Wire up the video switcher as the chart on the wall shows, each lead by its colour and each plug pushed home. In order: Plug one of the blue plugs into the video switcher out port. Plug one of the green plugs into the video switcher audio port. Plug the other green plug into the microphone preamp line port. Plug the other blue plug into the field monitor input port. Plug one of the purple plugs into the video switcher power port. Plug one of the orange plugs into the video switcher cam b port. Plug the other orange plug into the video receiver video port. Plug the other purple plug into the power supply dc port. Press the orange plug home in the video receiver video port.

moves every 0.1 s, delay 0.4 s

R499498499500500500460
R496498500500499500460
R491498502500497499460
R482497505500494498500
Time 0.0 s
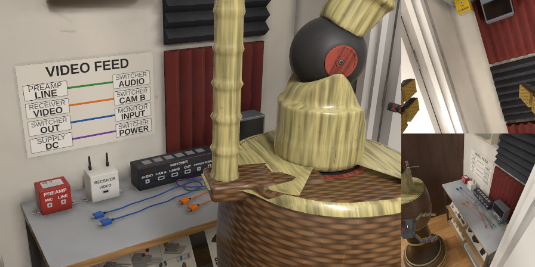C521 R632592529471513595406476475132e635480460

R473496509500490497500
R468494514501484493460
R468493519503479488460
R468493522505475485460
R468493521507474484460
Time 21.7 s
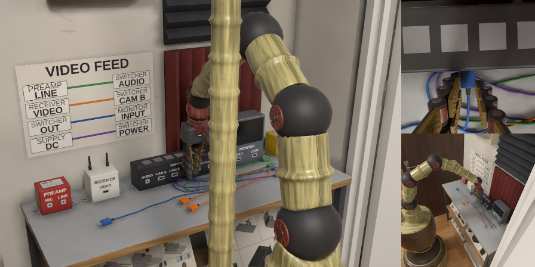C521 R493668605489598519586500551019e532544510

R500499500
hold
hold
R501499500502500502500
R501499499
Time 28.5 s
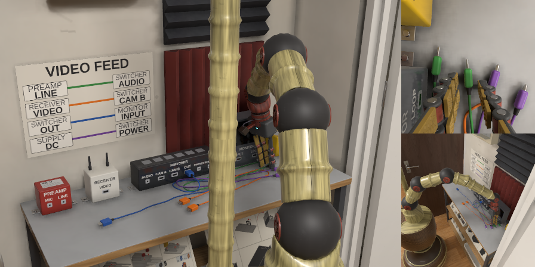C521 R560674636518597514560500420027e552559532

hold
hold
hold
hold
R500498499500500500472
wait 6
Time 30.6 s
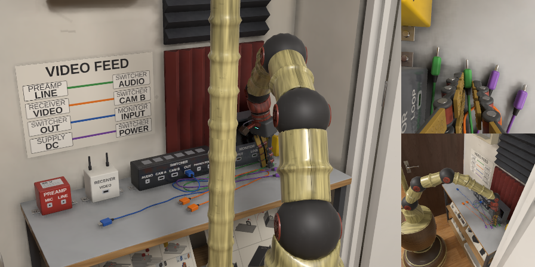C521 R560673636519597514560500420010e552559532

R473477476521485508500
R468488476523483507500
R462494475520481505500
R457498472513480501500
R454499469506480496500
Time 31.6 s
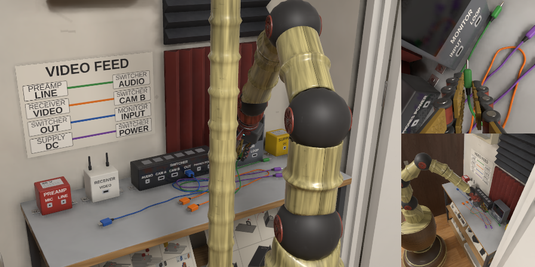C521 R531658614493583556589531465010e549536496

R450500466500478494500
R451500466499479494500
R451499466496479493500
R452500468491479490500
R455503472485481487500
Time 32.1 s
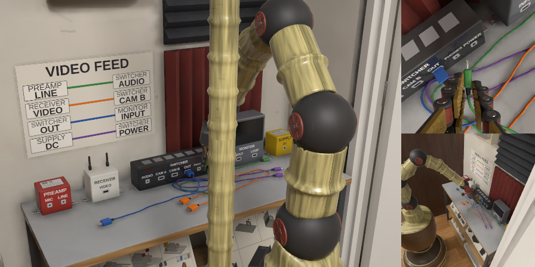C521 R504658597484584551598518502010e543533487

R457508478484482487500
R459513486488484490500
R466515494493488494500
R477515503497493498500
R488512507499497500500
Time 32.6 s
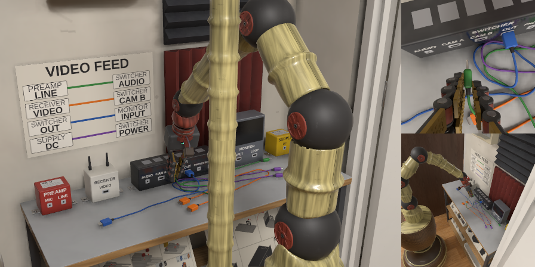C521 R478660581485594532593503536010e534533486

R496507505
R500501502
hold
R501499499
hold
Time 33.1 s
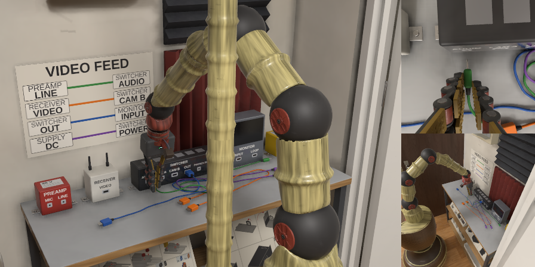C521 R464668581489597521586500550010e523540497

R501499500
hold
hold
R502498500
hold
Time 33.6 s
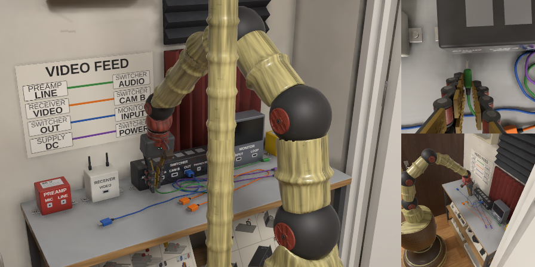C521 R464668581488597521587500550010e522540497

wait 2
R501498500
R500498501500499500500
R499497502501498501500
R499497502
R499497502
R499498503
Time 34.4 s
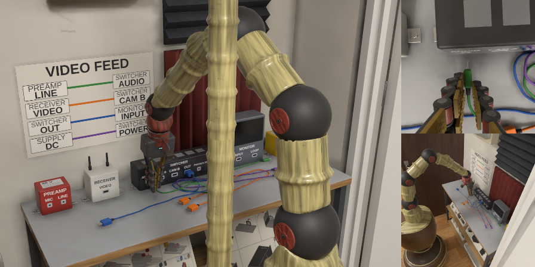C521 R465668582488597521587500550010e522540498

R498498504
R498498504
R498498504
R497498506
R496498508
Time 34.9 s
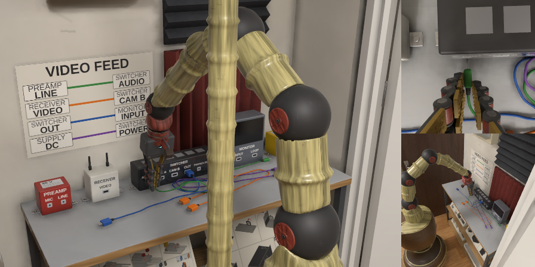C521 R464668583487597521586500552010e522541498

R496500509
R497499506
R497498507
R496498509
R495498510
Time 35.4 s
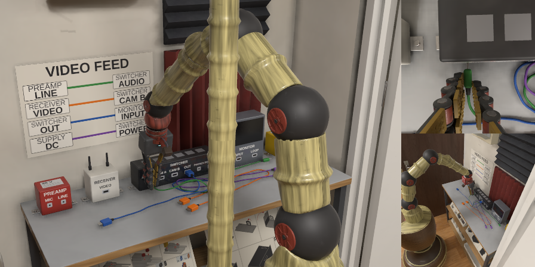C521 R462668585488597521586500552010e521542500

R496498509
R494498511
R500499500500500500500
R501499499502500501500
R502499499
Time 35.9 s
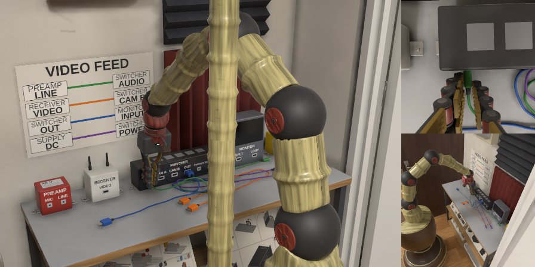C521 R461668586488597519585500552010e519543502

hold
hold
hold
R502498499501500501500
R502498498
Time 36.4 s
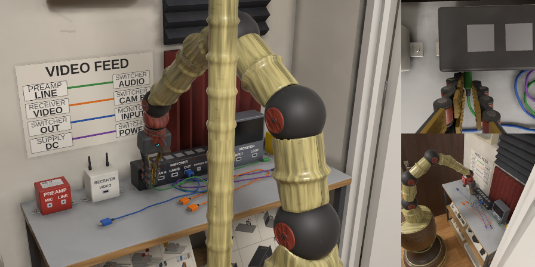C521 R461668587488597520585500552010e520543502

hold
R502497498
hold
hold
R501498499
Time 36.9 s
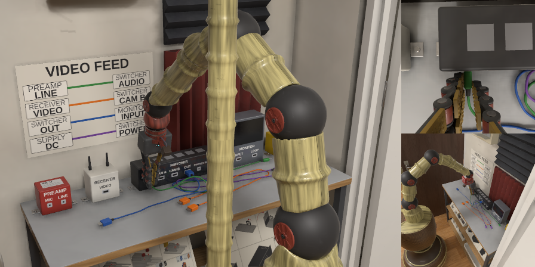C521 R461668587487597521585500552010e520542501

hold
hold
hold
R501498499500500500514
hold
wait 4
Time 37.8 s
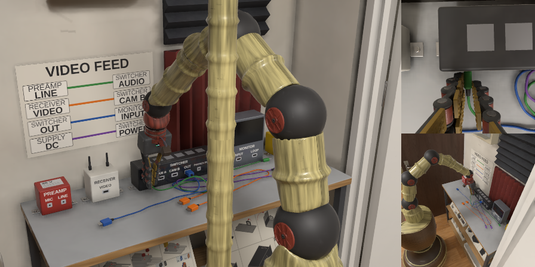C521 R461668587487597521585500552010e520542501

hold
hold
R503495498
R507489494500501500500
R516482493501504502500
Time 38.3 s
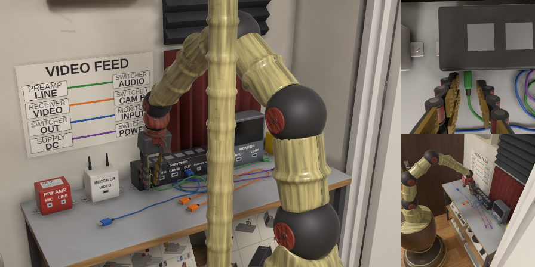C521 R461668587487597521585500552024e520542501

R531477499504509506500
R543479507508513509496
R546486516513516512500
R546493522515518513500
R548497526512519511500
R550498529507520508500
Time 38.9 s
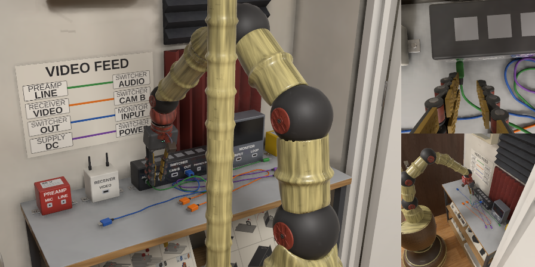C521 R468662585485596524589502546024e526537495

R552499531502521506500
R553500530500521506500
R554499530500520506500
R554498530500520506500
R554498530500521506500
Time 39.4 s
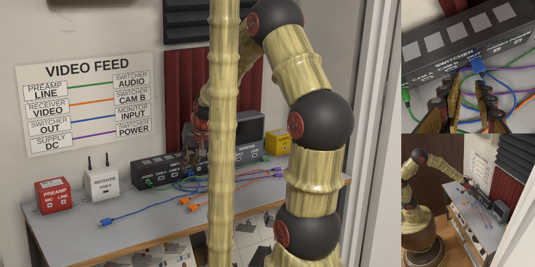C521 R494658597479584550598514517020e539534488

R554499530500521506500
R554499531500520506500
R554499530500520507500
R554499530500520507500
R552499529496520507500
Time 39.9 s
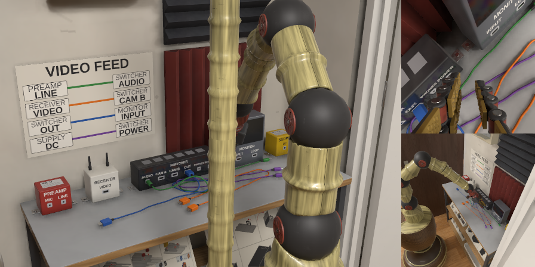C521 R522658612488583555594527480020e546536494

R547499526487518507500
R541501523478515508500
R533502519473512508500
R526504517472510507500
R522506518476510505500
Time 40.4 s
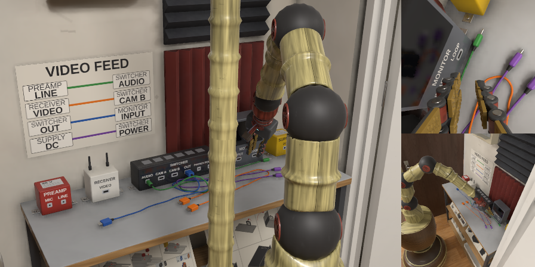C521 R550658628497583555576537447020e554540505

R520510520481510504500
R512513519488508502500
R503515516
R497511510500502500500
R496505504
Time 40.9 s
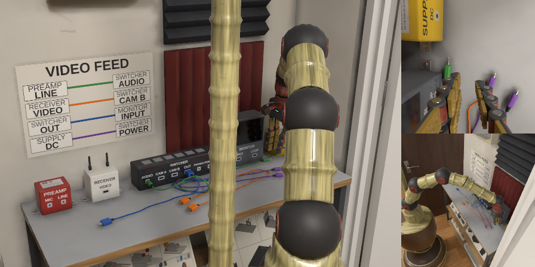C521 R567660639492599514557516420020e563555531

hold
hold
hold
hold
hold
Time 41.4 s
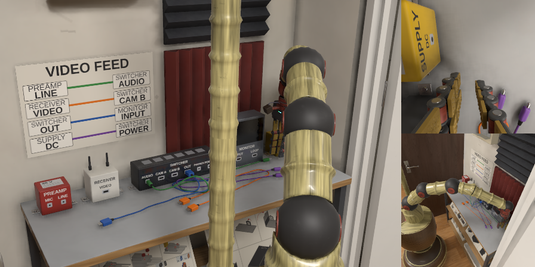C521 R571667647490599504550509414020e566569543

hold
R497498498
hold
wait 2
R499498500
R498499501
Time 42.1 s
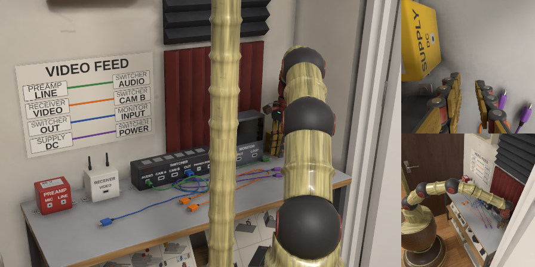C521 R570667647490599505550509414020e566569543

R496500502
R496500503
R496500503
R497499503
R497499503
R497500503
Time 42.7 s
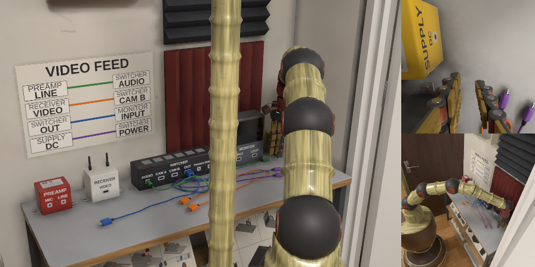C521 R569668647490599505550509414020e566570544

R496501502
R496500503
R496499503
R497499502
R497501502
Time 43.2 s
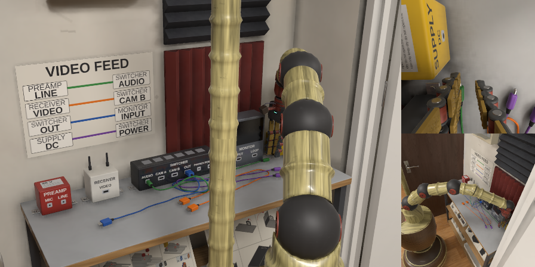C521 R568669650490599504550509414020e565572545

R497501502
R497502501
R498502501
R498503500
R499504499
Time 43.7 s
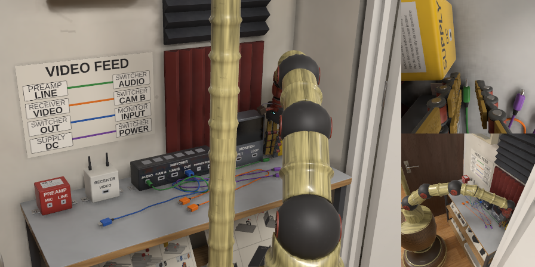C521 R566670652490599504550509414020e564575547

R499504498
R500504498
R500502499
hold
R499498499
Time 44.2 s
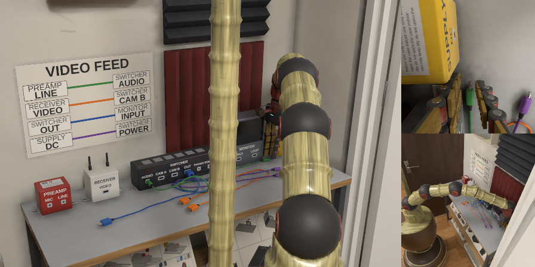C521 R565672653490599505550509414020e564577548

hold
hold
R501498496500499499500
R502498494
R503498492
R504498491
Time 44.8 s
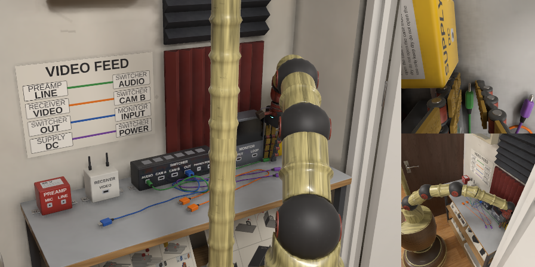C521 R565674653490599505550509414020e564577548

R505498489500500499500
R505499489
R503498488500500498500
R502498488499500497500
R501498488500500496500
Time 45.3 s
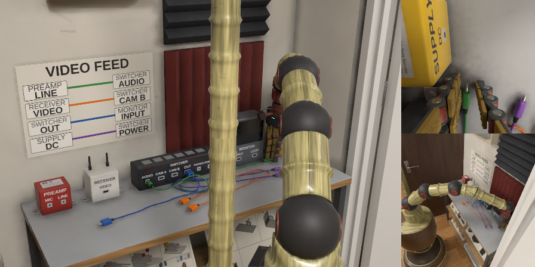C521 R567674650491599504551509414020e564575547

R501499489500500496500
R500498489500500497500
R500498490500500497500
R499498493
R499498495500500498500
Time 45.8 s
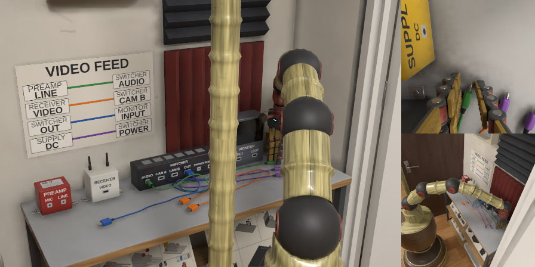C521 R568674645495600504551506414020e564570543

hold
R500498499
hold
hold
hold
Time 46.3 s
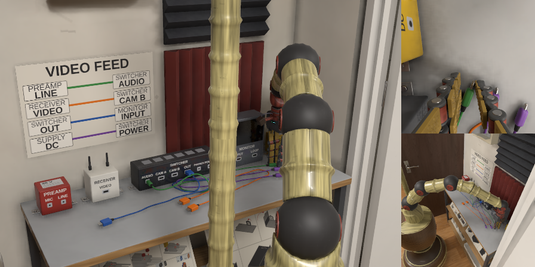C521 R568674641500600504551504414020e562566540

hold
hold
hold
R500498499
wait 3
R499497498500502500506
R497497497501506499500
R495497497501508498500
R494497497502508497500
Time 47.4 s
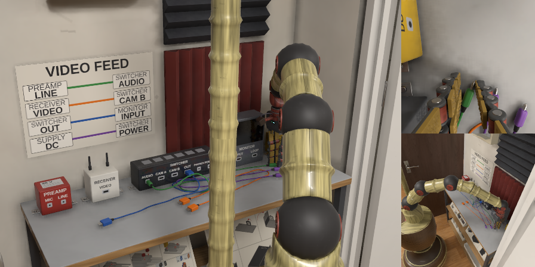C521 R569674641500600504551504414020e562566540

R494498497502508497500
R494498496502508497500
R495498497502508497500
R495498497502508498500
R495498497502508498500
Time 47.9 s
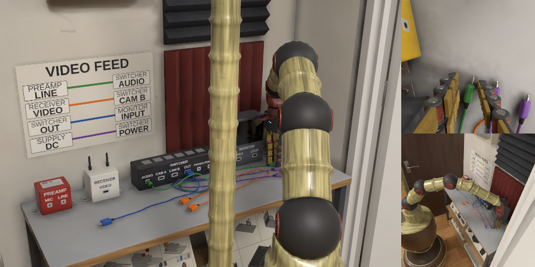C521 R567674640504600506541504409026e560565539

R495497497502507498500
R495497497501504497500
R495498497501502497500
R495499497501501497500
R495498496502500497500
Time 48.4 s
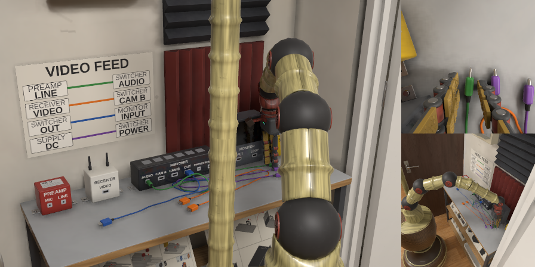C521 R564674639509599508527506404026e557563537

R496499497
R498500498
R500501499
R500502499
R500501499
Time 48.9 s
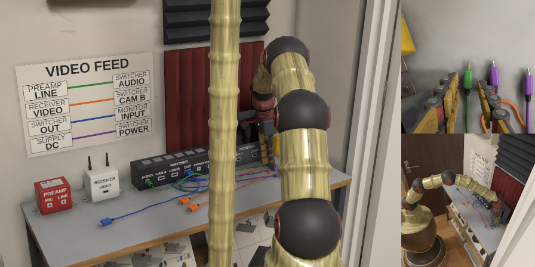C521 R561673638514598510524507403026e554561536

R500498499
hold
hold
hold
hold
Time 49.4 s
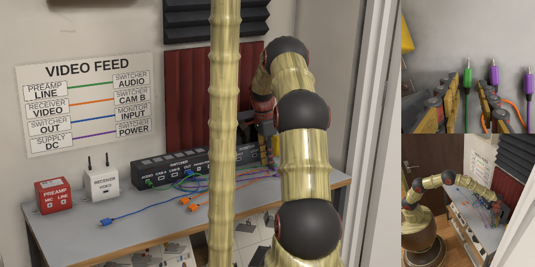C521 R561674638514598511525507403026e554561536

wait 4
R500498499500500499473
hold
R500498499500500500500
hold
hold
hold
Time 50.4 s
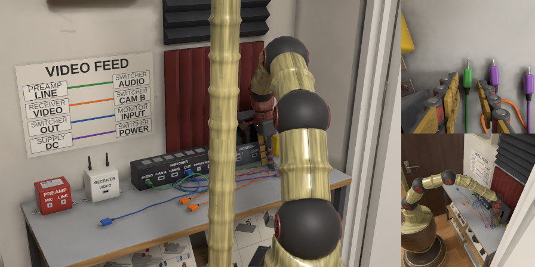C521 R561674638515598510525506403026e553561536

hold
hold
hold
hold
hold
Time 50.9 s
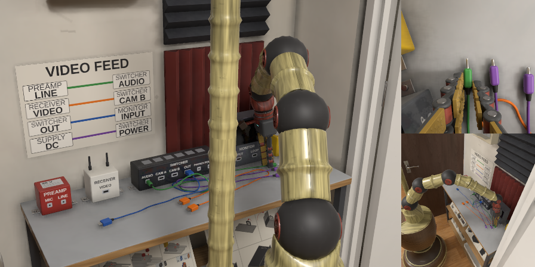C521 R561674638515598510525506403011e553561536

hold
hold
hold
R501495498
R503488495
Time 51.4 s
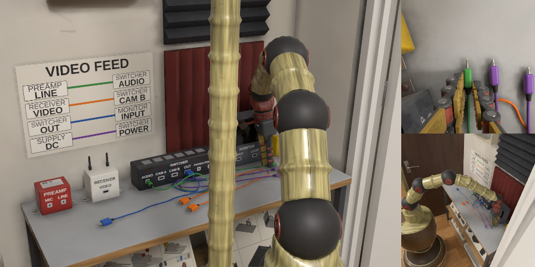C521 R561674638515598510525506403010e553561536

R506475490501499500500
R509462484503498500500
R512453480505497501500
R514450477506496501500
R515451475508494500500
R516452475511493500500
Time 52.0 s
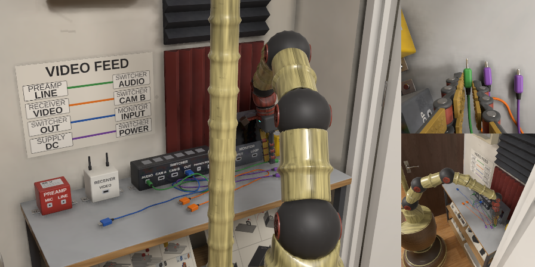C521 R563667635515598512526508404010e554557532

R515453474512492500500
R515453472513491500500
R511453471512490499500
R507454469510490498500
R501455468508489497500
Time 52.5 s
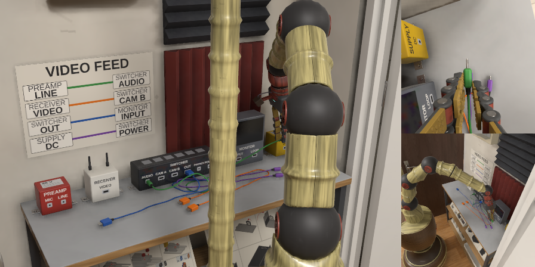C521 R570642622512595530535524410010e557538508

R497455466507488496500
R493456464505488495500
R489458463503488495500
R485460464502487495500
R483462466501488494500
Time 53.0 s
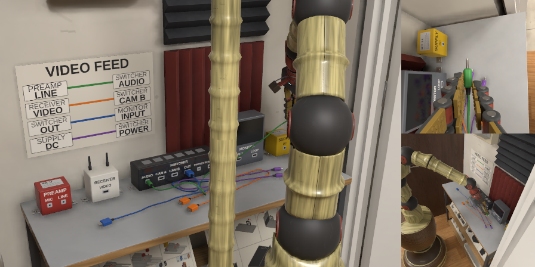C521 R574618606508586551553540425010e557525476

R484467470499489495500
R487475476499491496500
R491483484499494498500
R496491491499497499500
R499495497
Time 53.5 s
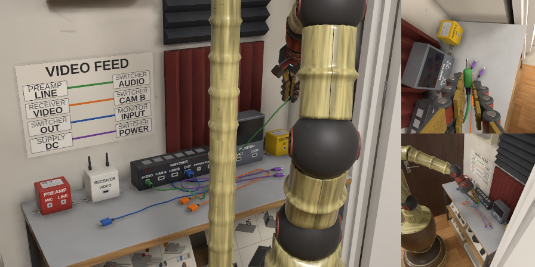C521 R567597587505581558572537442010e554521447

hold
R501498499
hold
hold
hold
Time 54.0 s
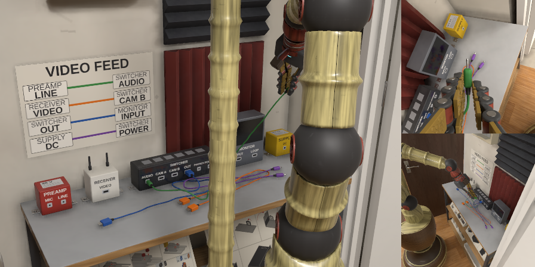C521 R563591581503582557578534447010e553521439

hold
R502499499
R502500499
hold
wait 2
R493498495500498500500
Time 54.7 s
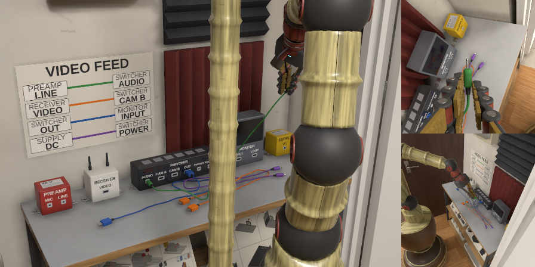C521 R563591581503582557578534447010e553521439

R484498490499495500500
R469498483499492500500
R457499477498490500500
R450499473498488500500
R447499472498487501500
